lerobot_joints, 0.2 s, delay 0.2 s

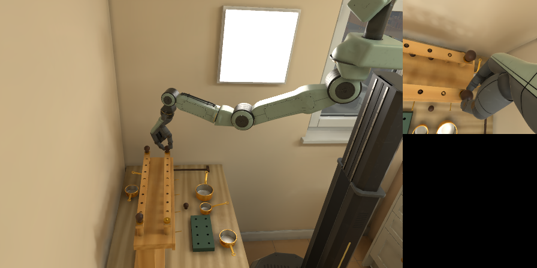R joints 11 55 48 -1 -92 6, 781 -114 349, -42 13 -90, 86 -26 -44, 10, tips 19 37 148, 21 77 150, 8 54 76, -13 52 67. Torso joints 833. Base. Camera 571 1096 1147, 3 -86 -51, -100 -7 5
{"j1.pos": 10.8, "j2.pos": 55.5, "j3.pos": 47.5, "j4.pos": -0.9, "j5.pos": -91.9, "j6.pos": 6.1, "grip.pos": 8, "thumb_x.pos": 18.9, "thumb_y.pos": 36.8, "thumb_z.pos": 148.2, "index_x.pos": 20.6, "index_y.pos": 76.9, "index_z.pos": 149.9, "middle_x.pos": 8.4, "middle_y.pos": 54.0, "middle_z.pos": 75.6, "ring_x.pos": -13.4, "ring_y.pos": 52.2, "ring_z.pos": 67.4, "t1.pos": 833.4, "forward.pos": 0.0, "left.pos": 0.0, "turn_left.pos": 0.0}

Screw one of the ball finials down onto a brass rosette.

{"j1.pos": 10.0, "j2.pos": 53.2, "j3.pos": 52.0, "j4.pos": -7.4, "j5.pos": -96.9, "j6.pos": 41.4, "grip.pos": 0, "thumb_x.pos": 23.7, "thumb_y.pos": 69.6, "thumb_z.pos": 135.5, "index_x.pos": 26.7, "index_y.pos": 43.8, "index_z.pos": 136.4, "middle_x.pos": 8.3, "middle_y.pos": 53.2, "middle_z.pos": 76.3, "ring_x.pos": -13.4, "ring_y.pos": 52.2, "ring_z.pos": 67.4, "t1.pos": 833.3, "forward.pos": 0.1, "left.pos": 0.0, "turn_left.pos": 0.0}
